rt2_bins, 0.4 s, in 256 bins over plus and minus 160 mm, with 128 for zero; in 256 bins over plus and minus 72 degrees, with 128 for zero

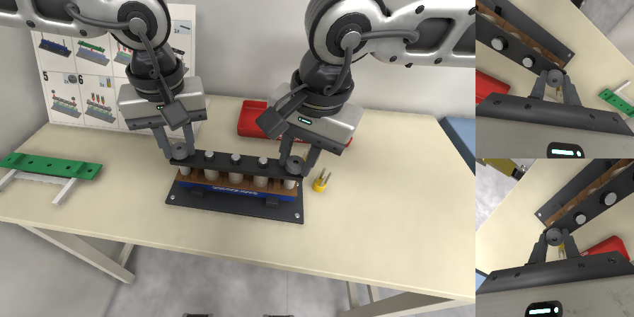R 351 -93 971, 0 0 -100, 56 83 0, 30. L 381 109 971, 0 0 -100, -23 97 0, 30. Base. Head 1 49. Camera 118 1 1250, 65 1 -76, 1 -100 0

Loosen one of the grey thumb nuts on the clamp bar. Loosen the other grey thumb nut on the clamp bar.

0 128 128 128 128 128 219 255 128 128 128 128 128 219 255 128 128 128 128 128
